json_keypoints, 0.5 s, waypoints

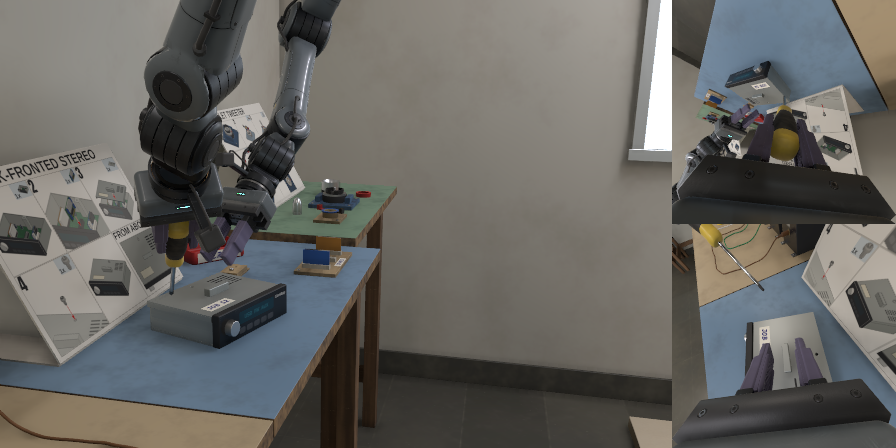R 311 22 934, 35 67 -66, 89 -47 0, 32. L 317 272 1027, 22 -66 -71, 92 39 -8, 30. Base. Camera 88 1158 1262, 2 -97 -23, -100 -3 1
{"right": {"points": [269.5, -58.0, 1013.3, 288.4, 34.4, 934.6, 334.4, 10.2, 934.4]}, "left": {"points": [290.2, 352.1, 1112.5, 339.8, 282.2, 1024.9, 294.1, 262.6, 1028.8]}, "base": [0.0, 0.0, 0.000]}

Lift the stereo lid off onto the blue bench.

{"right": {"points": [272.2, -49.9, 999.1, 292.1, 43.8, 922.3, 338.1, 19.6, 922.3]}, "left": {"points": [290.6, 351.7, 1112.6, 326.8, 275.8, 1026.3, 308.2, 267.8, 1027.9]}, "base": [0.1, -0.1, 0.000]}
